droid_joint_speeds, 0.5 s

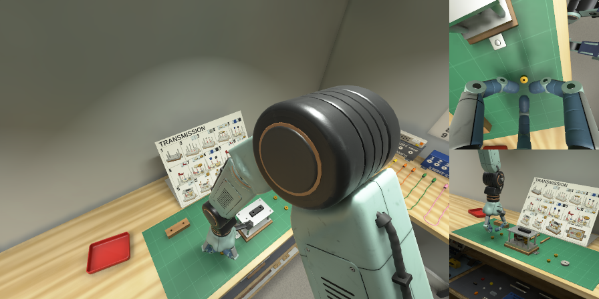R joints -27 26 126 -11 20 -123, 325 180 41, 1 0 -100, -94 34 0, 18, tips 0 -17 132, 14 9 132, -15 9 132. Torso joints 269. Base. Camera 56 201 725, 75 -8 -66, -11 -99 0

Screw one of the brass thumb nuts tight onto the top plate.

[0.01, 0.18, -0.02, -0.10, -0.16, 0.10, 0.87, 0.000, 0.000, 0.000, 0.000, 0.000, 0.000, 0.000, 0.000, 0.000, 0.000, 0.000, 0.000, 0.000]
